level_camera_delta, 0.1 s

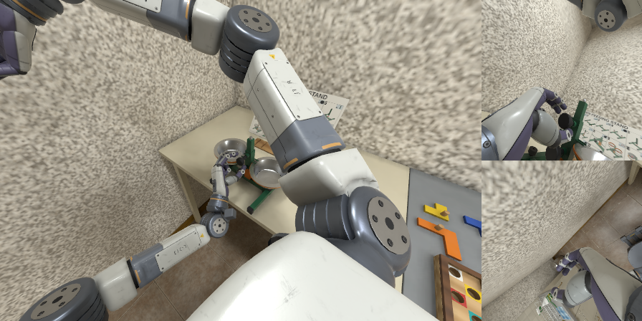R -463 52 284, -68 0 -74, -28 92 26, 32, tips 15 23 124, 24 71 125, 6 70 125, -10 40 66, -21 39 59. L -8 414 423, 65 -1 76, 58 64 -50, 39, tips 15 -20 125, 24 -73 126, 6 -73 125, -10 -40 62, -22 -40 55. Base. Head -47 44. Camera 1425, 0 69 72, 100 0 0

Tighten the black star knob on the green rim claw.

R500500500500500500501t499500500m500500500r500500500l500500500 L500501501468500464499t500499500i500499500m500500500r500500501l500500501 B500500500
